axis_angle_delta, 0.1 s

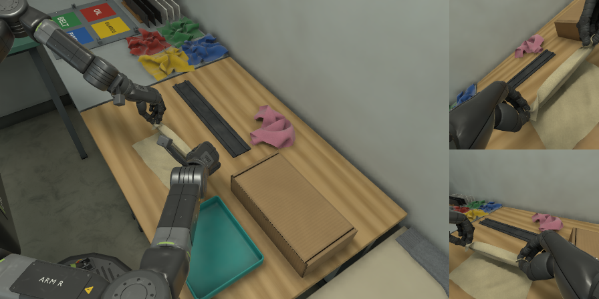R 530 -85 107, -8 64 -76, 97 21 8, 0, tips 14 45 122, 22 56 126, 4 56 125, -13 51 122, -28 53 110. L 510 123 87, 0 -7 -100, -99 14 -1, 0, tips 15 -44 123, 20 -56 126, 4 -55 125, -13 -50 122, -27 -52 109. Base. Camera 278 -645 841, 35 55 -76, 84 -54 0

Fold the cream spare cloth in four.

right position: -2.1 -0.3 -1.0; rotation: -0.43 -0.87 -0.25 0.8; thumb: 0.3 1.4 -0.6; index: -0.1 -1.1 -0.4; middle: 0.0 -0.5 -0.2; little: 0.0 0.0 0.0
left position: -1.6 -0.3 -0.6; rotation: -0.01 0.97 0.26 1.9; thumb: 0.3 -1.5 -0.6; index: 0.0 1.2 -0.5; middle: 0.0 0.5 -0.2; ring: 0.0 -0.1 0.0; little: 0.0 0.0 0.0
base: 0.0 0.0 0.0
